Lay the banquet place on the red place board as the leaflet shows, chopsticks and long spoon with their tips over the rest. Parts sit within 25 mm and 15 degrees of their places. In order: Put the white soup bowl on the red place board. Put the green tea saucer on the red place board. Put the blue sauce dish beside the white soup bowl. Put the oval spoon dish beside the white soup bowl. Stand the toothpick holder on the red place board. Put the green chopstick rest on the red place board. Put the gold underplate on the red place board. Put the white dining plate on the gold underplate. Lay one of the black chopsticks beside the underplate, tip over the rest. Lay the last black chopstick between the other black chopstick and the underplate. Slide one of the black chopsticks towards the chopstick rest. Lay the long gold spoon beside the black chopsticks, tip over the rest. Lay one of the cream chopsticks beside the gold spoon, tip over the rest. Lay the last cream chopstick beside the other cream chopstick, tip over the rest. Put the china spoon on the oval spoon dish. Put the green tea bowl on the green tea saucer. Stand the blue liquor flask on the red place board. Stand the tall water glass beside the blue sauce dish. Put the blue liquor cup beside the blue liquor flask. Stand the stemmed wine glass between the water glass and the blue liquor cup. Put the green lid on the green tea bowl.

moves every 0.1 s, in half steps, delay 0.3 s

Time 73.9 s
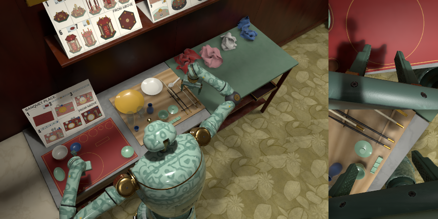C557 R554853508500600500597500474099e612830481 L396886392493597525596500527045e400846305

B501487429
B501487428
B501487429
B501487432
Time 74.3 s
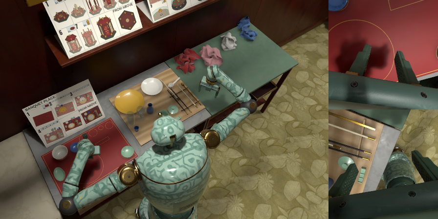C557 R584853504500600500590500457099e633830468 L407886418498597526600500509045e395846330

B502489439
B501491449
B501493462
B501495476
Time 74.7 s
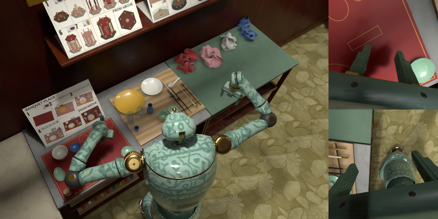C557 R616853493500600500579500439099e657830446 L425886445503597526599500488045e395846362

B500498489
hold
hold
hold
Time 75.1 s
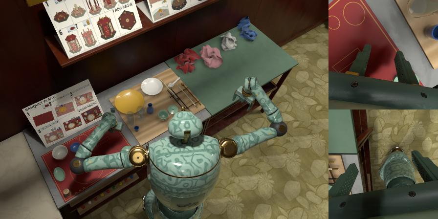C557 R631853485499600500573500431099e669830432 L436886457505597525598500478045e398846381

hold
hold
hold
L518482504498504500500
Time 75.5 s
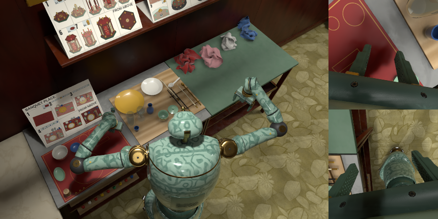C557 R631853485500600500573500431099e669830432 L436886457505597525598500478045e398846380

L538462511498508500500
L560450519496512502500
L576444523494516502500
L586448527494520502500
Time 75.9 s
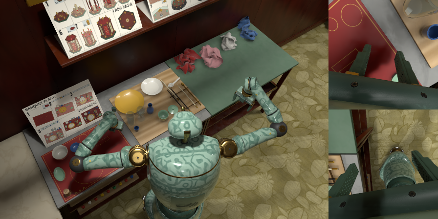C557 R630853485500600500573500431099e669830432 L440882458506597524597500475045e397843385

L592456527492520500500
L596466528492522500500e534422605
L599476530494522502500e546424603
L599484530494522502500
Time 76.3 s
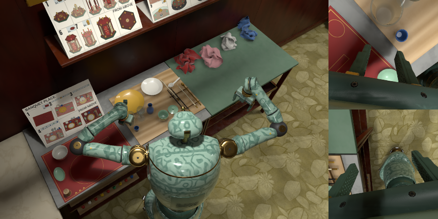C557 R630853485500600500573500431099e669830432 L455872462506598520593501464045e398832400

L603492530494522502500
L603500530494522502500
L601506530494524502500
L599514530494524502500
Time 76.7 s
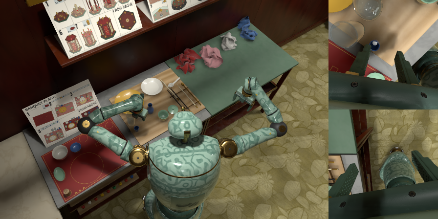C557 R631853485500600500573500431099e669830432 L476868469507599513586501450045e408816424

L599522530494522502500
L599528530496522502500
L597534530496522504500
L590542529496520504500
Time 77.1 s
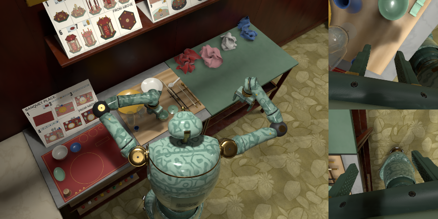C557 R630853485500600500573500431099e669830432 L498870475505600506577500436045e425809444

L586550529498518502500
L576558525498518502500
L562564521498516502500
L538560513
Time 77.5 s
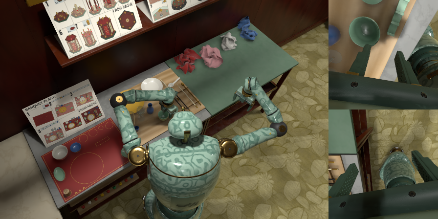C557 R631853485500600500573500431099e669830432 L519878481502600501566500425045e446811460

L514546506502502500500
L502524502
L500508500
hold
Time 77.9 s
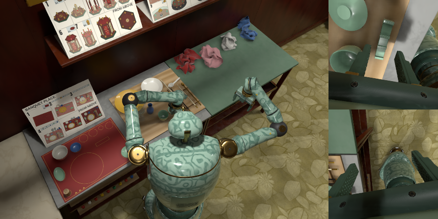C557 R631853485500600500573500431099e669830432 L530891485500600499559499419045e461821467

hold
L498516500500502500500
L498530498500504500500
L498536498
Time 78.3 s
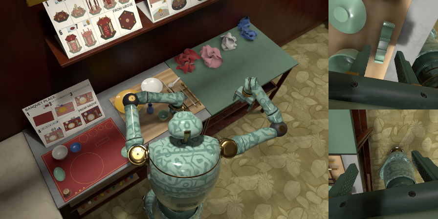C557 R631853485500600500573500431099e669830432 L530893485500600500559500419045e462823468

L498532500502502500500
L498526498
L500522498
hold
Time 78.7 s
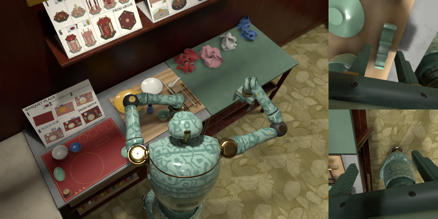C557 R631853485500600500573500431099e669830432 L530899485500600500557500418045e462826469

L500504500
hold
L500500498500500500465
hold
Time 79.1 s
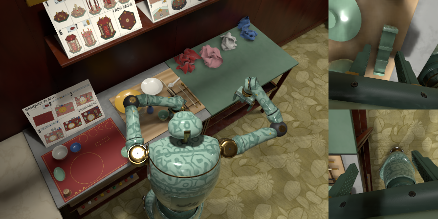C557 R631853485500600500573500431099e669830432 L530903485500600500557500418045e462829469

hold
L498500500
hold
hold
hold
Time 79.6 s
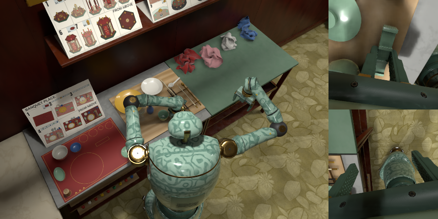C557 R631853485500600500573500431099e669830432 L530903485500600500557500418021e462830469

L500472500
L498440500
L492416496
L478408490
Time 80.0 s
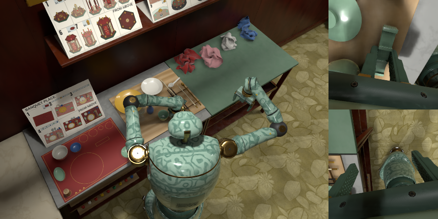C557 R631853485500600500573500431099e669830432 L530903485500600500557500418021e462830469

L450416483
L424432473
L407446467498498500500
L401456466
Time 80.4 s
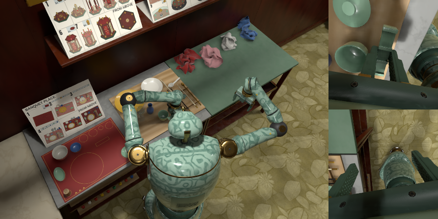C557 R631853485500600500573500431099e669830432 L526885483500600501557501418021e458819466

L397464464
L395470464
L395476464
L393482462
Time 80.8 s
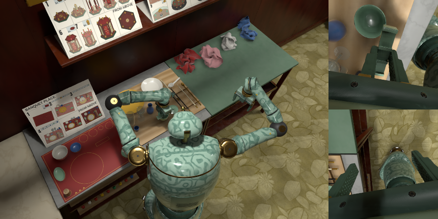C557 R631853485500600500573500431099e669830432 L503873476501600501557500418021e435811453

L391486462
L391490462
L391496462498498502500
L391500462
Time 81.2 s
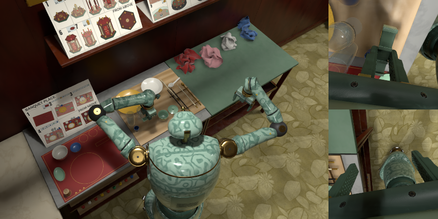C557 R631853485500600500573500431099e669830432 L484869469501600501557500418021e420812440

L393506462
L393510462
L393516462
L393524462
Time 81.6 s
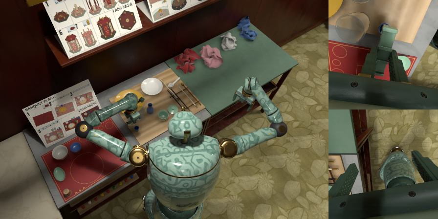C557 R630853485500600500573500431099e669830432 L460869462501600501558500419021e405820419

L397534464
L401542466498498502500
L405552466
L411564467
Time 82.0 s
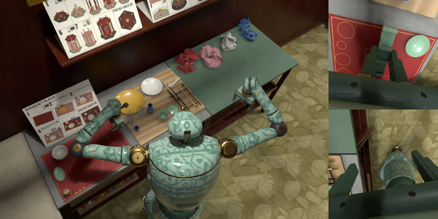C557 R630853485500600500573500431099e669830432 L435874453501600501558500418021e397837393

L424574473e513544440
L440580477e513540454
L460570483e511532468
L476552490e508522482
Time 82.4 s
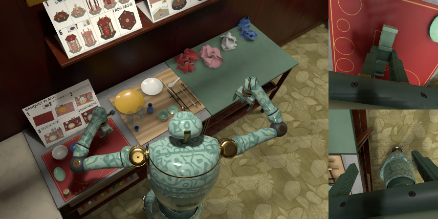C557 R630853485500600500573500431099e669830432 L418885448501600500559499419021e398845381

L490528496e504512492
hold
hold
L500498498
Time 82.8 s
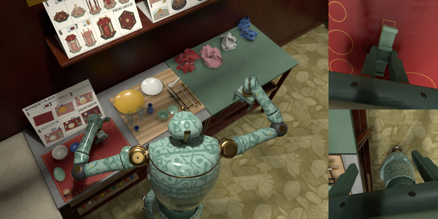C557 R630853485500600500573500431099e669830432 L410899445500600500559500419021e400852374

L500500498
L500510498500502500500
L502520500
L502522500
L500518500
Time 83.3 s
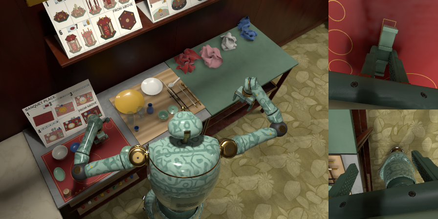C557 R630853485500600500573500431099e669830432 L410899445500600500559500419021e400852373

L500516498
L500512498e500494500
L500506498e498488498
L500502500500500500518e498492500
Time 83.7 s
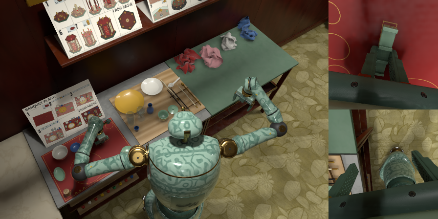C557 R630853485500600500573500431099e669830432 L410904445500600500558500419021e400853373

Le500502502
L500498500
hold
hold
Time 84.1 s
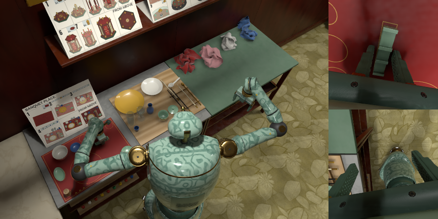C557 R631853485500600500573500431099e669830432 L410905445500600500558500419040e400851373

hold
hold
L500472500
L502444502500502500500
L506430512504508504500
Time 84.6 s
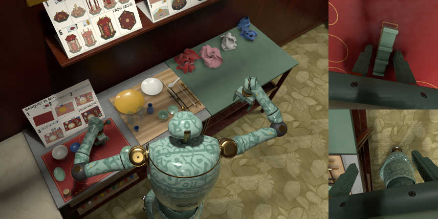C557 R630853485500600500573500431099e669830432 L410905445500600500558500419039e400852373

L512430526510514506485
L519442540514522508500
L523458550516528510500
L525468554520530510500
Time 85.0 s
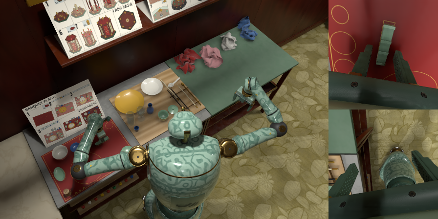C557 R631853485500600500573500431099e669830432 L412892448498600504553504415024e399848375

L525474554522530510500
L525480552522530508500
L525484552522532506500
L527486552522530504500
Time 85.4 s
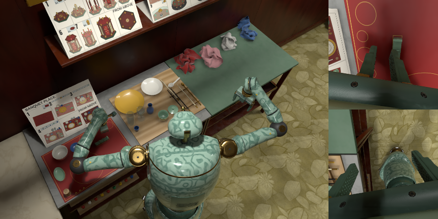C557 R630853485500600500573500431099e669830432 L417884459493598519533520408024e398845381

L527488552524530504500
L529492552524530502500
L529494552524530500500
L529496552524530500500
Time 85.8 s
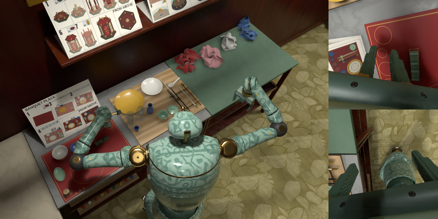C557 R630853485500600500573500431099e669830432 L422881469495594533514534407024e397843384

L529498552524530498500
L529502550524530498500
L531504550524530496500
L531512550524530494500
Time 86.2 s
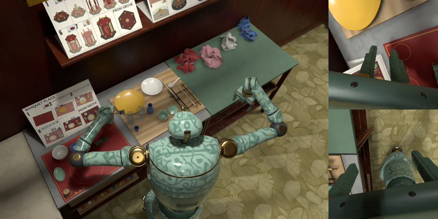C557 R630853485500600500573500431099e669830432 L429880480503587549493549413024e397842387

L529520548524530494500
L527538540520526494500
L523554532516520494500
L512556516510512496500
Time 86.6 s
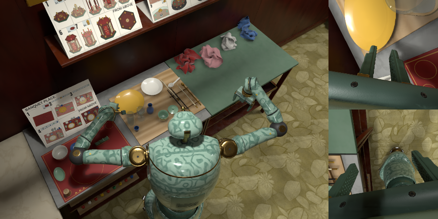C557 R631853485500600500573500431099e669830432 L435882491519578560477563426024e397840391

L502546504
L498526498
hold
L500502498
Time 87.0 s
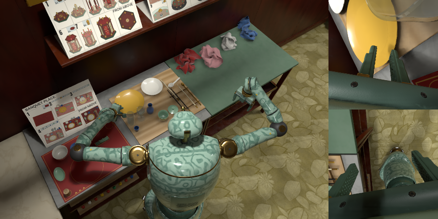C557 R630853485500600500573500431099e669830432 L439894497529571564470570436024e397840396

L500500498
L500498498
L498486500506500496500
L496478500512500494500
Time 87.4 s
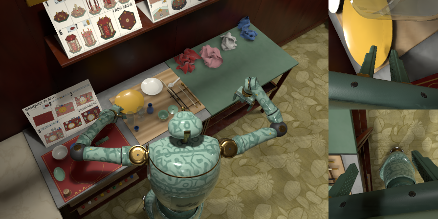C557 R630853485500600500573500431099e669830432 L439895497529571564470571436024e397840396

L496494498512500494500
L498518498508500496500
L500530500
L502528502
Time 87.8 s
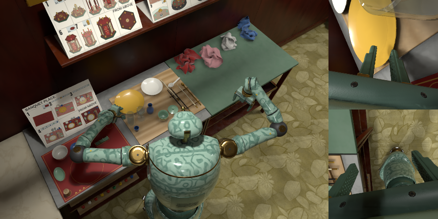C557 R630853485500600500573500431099e669830432 L439892497531566568472575440024e397841393

L504520504
L504512508
L506508512
L506504514
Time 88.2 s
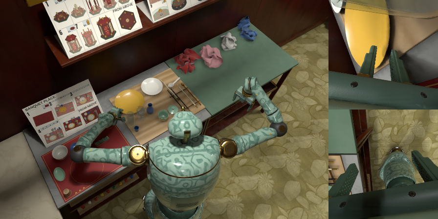C557 R630853485500600500573500431099e669830432 L439898497532565569473576441024e397842394

L506500514
L506498514
L504498510
hold
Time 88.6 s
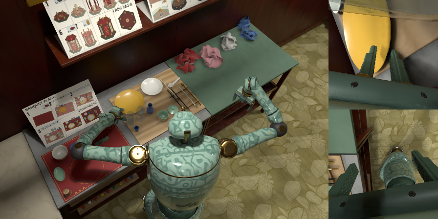C557 R630853485500600500573500431099e669830432 L440900500532565569473576441024e397841398

hold
hold
L502498500502500500475
L502500500
hold
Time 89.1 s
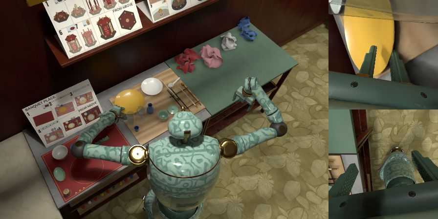C557 R630853485500600500573500431099e669830432 L441900502532565569473576441025e397841400

hold
hold
hold
L500482502
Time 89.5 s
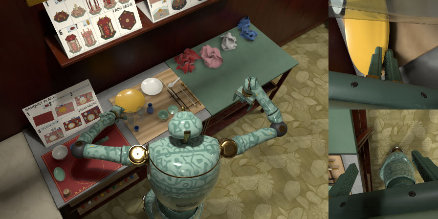C557 R630853485500600500573500431099e669830432 L441900502532563570474577442007e397841400

L502466506496500502500
L504462508492500504500
L504464510486500506500
L506464514482500508500
L506462516480500508500
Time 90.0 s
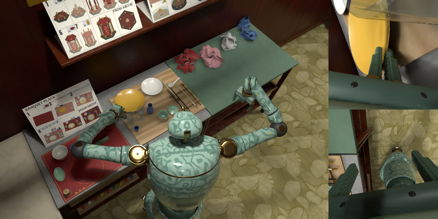C557 R630853485500600500573500431099e669830432 L441895503532565569474576441006e397840400

L508456518478500510500
L510450522478500512500
L512444528476500512500
L515442534474500512500
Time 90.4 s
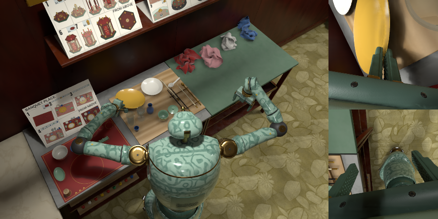C557 R630853485500600500573500431099e669830432 L442888505529573562470568433005e398837405

L517440542472500512500
L519442546472500512500
L519448540482500510500
L516448530494500506500e533460535
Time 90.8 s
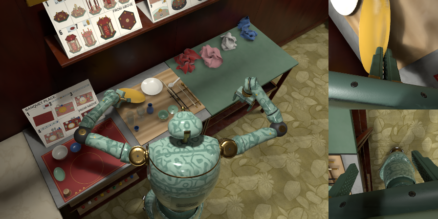C557 R630853485500600500573500431099e669830432 L445877510523584549465554423004e402828418

L510428514e520466514
L506412498e512466498
L516410482504498498500e508462488
L530412470e508460484
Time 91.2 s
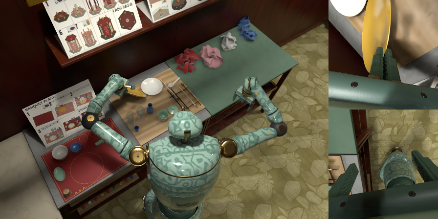C557 R631853485500600500573500431099e669830432 L448866519516592535462539416003e412817432

L543424455e504464476
L549442445502498500500e502468472
L543462451
L531476463
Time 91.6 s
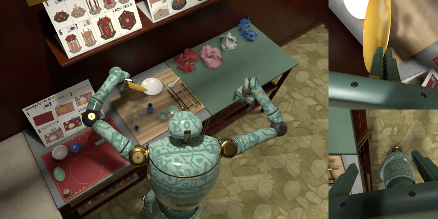C557 R630853485500600500573500431099e669830432 L452848515516592536462539416003e414809430

L516488480
L506492492502500498500
L502496498
hold
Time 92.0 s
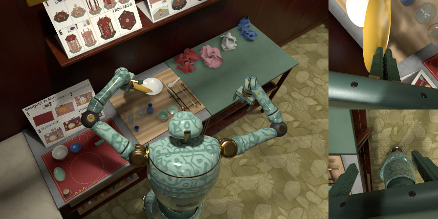C557 R631853485500600500573500431099e669830432 L461840506515592536463539416003e414804426

hold
hold
L500494498
L502494498
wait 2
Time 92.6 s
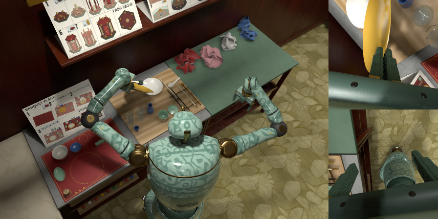C557 R630853485500600500573500431099e669830432 L461839505516592536463539416003e414804426

L500496498502500498500
hold
B500499502
B500498508
B500495517
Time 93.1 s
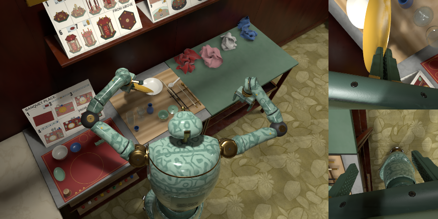C557 R630853485500600500573500431099e669830432 L462839505516592536463539416003e414804426

B500493527
B501490536
B501488544
B501486552
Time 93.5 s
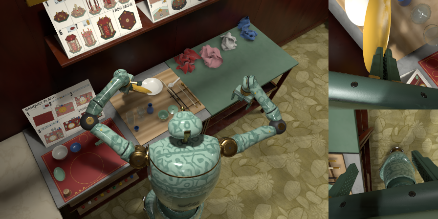C557 R627853490500600500576500435099e667830438 L457839501514592537467539414003e414804420

B501484559
B502483565
B502481571
B502480574
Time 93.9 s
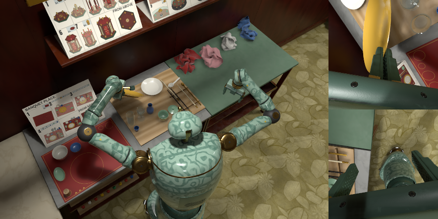C557 R613853503500600500585500447099e661830459 L444839488509592539481539410003e413804401

B502479578
B502478581
B502478582
B502478581
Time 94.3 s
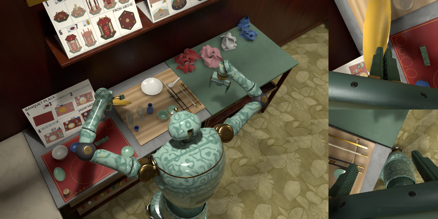C557 R594853517500600500594500465099e652830479 L430839470501592539498539408003e416804382

B502478580
B502479577
B502480574
B502481570
